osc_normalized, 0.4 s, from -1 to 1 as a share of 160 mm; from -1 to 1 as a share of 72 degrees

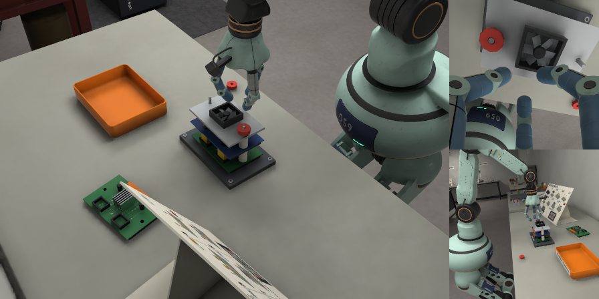R 367 -7 147, 1 -2 -100, -12 -99 1, 33, tips 0 -24 147, 21 12 147, -22 13 147. Base. Camera 751 629 732, -34 -63 -70, -88 48 0

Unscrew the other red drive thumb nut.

[0.125, 0.274, -0.082, 0.005, 0.003, -0.206, 0.53, 0.000, 0.000, 0.000, 0.000, 0.000, 0.000, 0.000, 0.000, 0.000, 0.000, 0.000, 0.000]
